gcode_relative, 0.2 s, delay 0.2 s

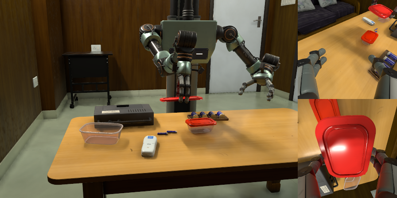R 656 -114 162, 18 -9 -98, 98 5 17, 111, tips 0 -65 146, 12 62 147, -12 63 147. L 540 238 146, 63 -53 -56, -64 -76 0, 106, tips 0 62 145, 12 -61 147, -12 -61 147. Base. Camera 1703 -266 420, -97 2 -24, 2 100 0

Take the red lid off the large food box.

T1 G91 G1 X0.1 Y-0.3 Z-0.3 A0.0 B0.0 C0.0 S95.6
T2 G91 G1 X0.0 Y0.0 Z0.0 A0.0 B0.0 C0.0 S106.3
M100 (base) -19.9 6.2 2.8
